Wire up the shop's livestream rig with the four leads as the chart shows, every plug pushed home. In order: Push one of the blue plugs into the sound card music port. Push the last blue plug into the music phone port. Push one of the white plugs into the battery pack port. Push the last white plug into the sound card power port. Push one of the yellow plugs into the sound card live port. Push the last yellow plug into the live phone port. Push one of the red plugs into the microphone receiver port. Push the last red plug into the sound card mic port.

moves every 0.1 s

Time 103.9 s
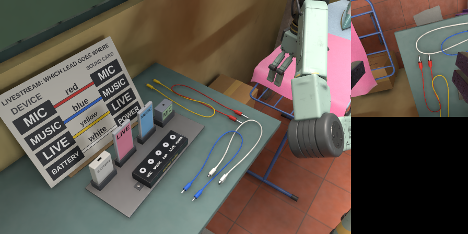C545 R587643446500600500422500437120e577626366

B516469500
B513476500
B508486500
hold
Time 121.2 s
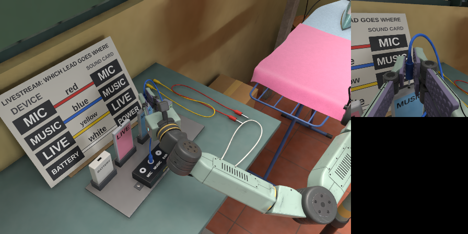C545 R479652426455500589589500545010e590683356

R497503505
hold
hold
hold
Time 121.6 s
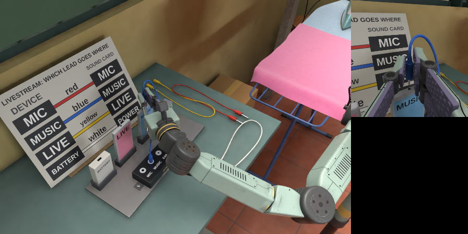C545 R478653427455499589589500545010e589684357

hold
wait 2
R500503500500500499500
R500505499501500498500
R500506499
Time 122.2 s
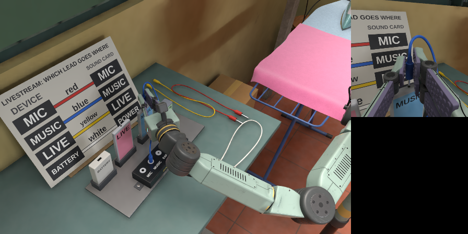C545 R478654427455499589589498545010e590684357

R500506500
R500507500
R500508500
R500510500499500499500
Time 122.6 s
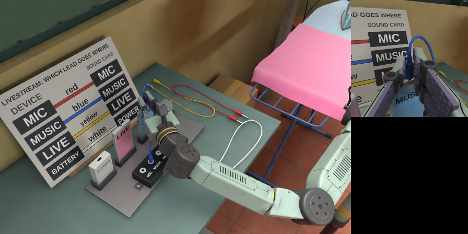C545 R478657427455499589589498545010e590686357

R500512501
R500512501498500499500
R499514501
R499514501
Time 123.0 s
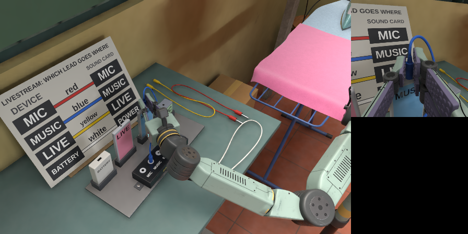C545 R478658427455499589589499545010e591688357

hold
hold
R499505500
R500501500499501499514
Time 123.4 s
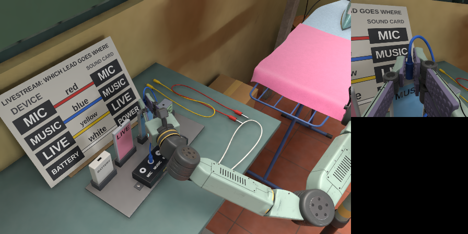C545 R478658427455499589589498545010e590688357

R500500500
hold
R500498500
R500500499500500500504
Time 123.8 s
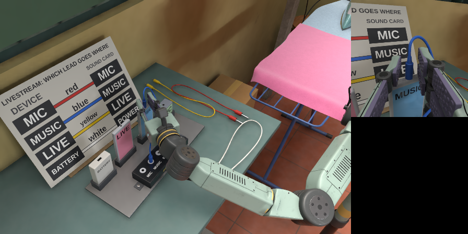C545 R478658427455499589589498545025e590687357

R501500496
R504498491500500500504
R510494484
R516490476499500500500e516493485
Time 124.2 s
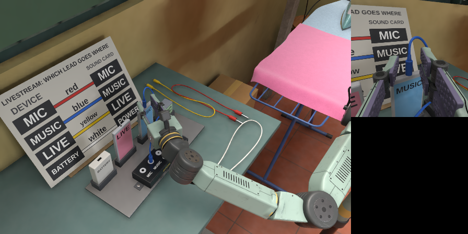C545 R480657423455499589589498545032e592687356

R525488471494503502500
R532489471487508504500
R535492476481512506500
R532497484477514506500
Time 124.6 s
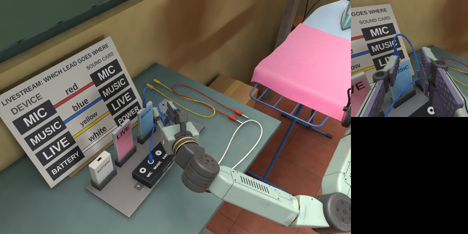C545 R492653412463512592593509536032e599679349

R530500490475515507500
R529502492474516508500
R528504495473517508500
R527506497473517507500
